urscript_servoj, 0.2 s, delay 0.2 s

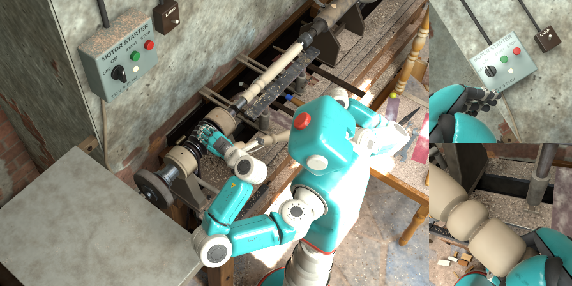R joints -27 48 41 140 91 -87 55, 202 -185 120, -27 72 -63, 87 -9 -48, 0, tips 11 28 78, 14 33 80, 4 29 78, -8 29 78, -17 35 70. L joints 97 64 -33 138 68 -89 77, 302 136 390, 61 -36 -71, -79 -15 -60, 63, tips 10 8 81, 14 -69 82, 3 -70 83, -8 -70 80, -19 -69 68. Torso joints 384. Camera -184 698 1409, 38 -44 -81, -77 -63 -2
servoj([-0.4733, 0.8418, 0.7212, 2.4444, 1.5807, -1.5248, 0.9588]) # right
rq_move(255) # right
set_thumb([0.011, 0.028, 0.078]) # right
set_index([0.014, 0.033, 0.080]) # right
set_middle([0.004, 0.029, 0.078]) # right
set_ring([-0.008, 0.029, 0.078]) # right
set_little([-0.017, 0.035, 0.070]) # right
servoj([1.6966, 1.1094, -0.5673, 2.4122, 1.1847, -1.5619, 1.3489]) # left
rq_move(0) # left
set_thumb([0.010, 0.008, 0.081]) # left
set_index([0.014, -0.069, 0.082]) # left
set_middle([0.003, -0.070, 0.083]) # left
set_ring([-0.008, -0.070, 0.080]) # left
set_little([-0.019, -0.069, 0.068]) # left
set_torso([0.384])

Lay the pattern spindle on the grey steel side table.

servoj([0.1255, 1.1982, 0.1926, 2.4084, 1.5062, -1.2374, 1.1477]) # right
set_thumb([0.012, 0.048, 0.066]) # right
set_index([0.013, 0.016, 0.069]) # right
set_middle([0.004, 0.028, 0.078]) # right
set_ring([-0.008, 0.030, 0.078]) # right
set_little([-0.016, 0.034, 0.070]) # right
servoj([1.7443, 0.9418, -0.7112, 2.3981, 1.0445, -1.5949, 1.2068]) # left
set_torso([0.382])
